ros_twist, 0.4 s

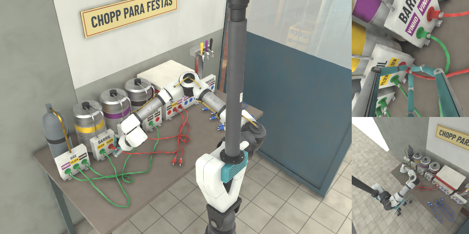R 673 89 855, 69 1 -72, -72 1 -69, 12, tips 0 -16 198, 7 4 198, -11 8 197. Base. Camera -387 685 1973, 56 -56 -61, -70 -71 1

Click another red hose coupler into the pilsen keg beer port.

twist: {linear: {x: 0.003, y: 0.013, z: -0.002}, angular: {x: 0.31, y: -0.04, z: -0.32}}
gripper: {position: 0.000}
thumb: {thumb_x: 0.000, thumb_y: 0.000, thumb_z: 0.000}
index: {index_x: 0.003, index_y: 0.003, index_z: 0.003}
middle: {middle_x: 0.000, middle_y: 0.000, middle_z: 0.000}
cmd_vel: {linear: {x: 0.000, y: 0.000}, angular: {z: 0.000}}
